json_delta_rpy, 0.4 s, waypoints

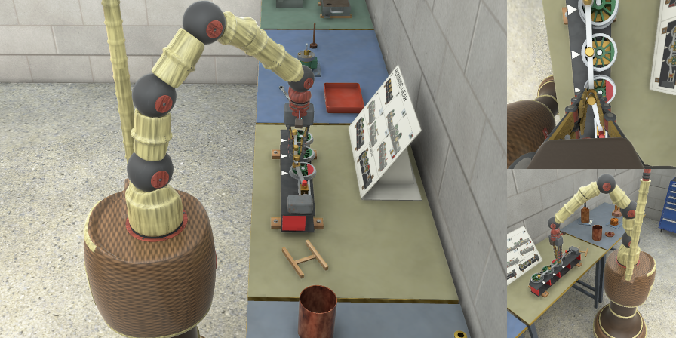R 500 235 170, -1 1 -100, 99 -16 -1, 18. Base. Camera 135 -1421 1345, 11 80 -59, 99 -14 -1

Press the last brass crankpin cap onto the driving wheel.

{"arm": {"position": {"x": 0.5, "y": -1.9, "z": -0.5}, "grip": 0.05}, "base": {"forward": 0.0, "left": -0.1, "turn_left": 0.0}}
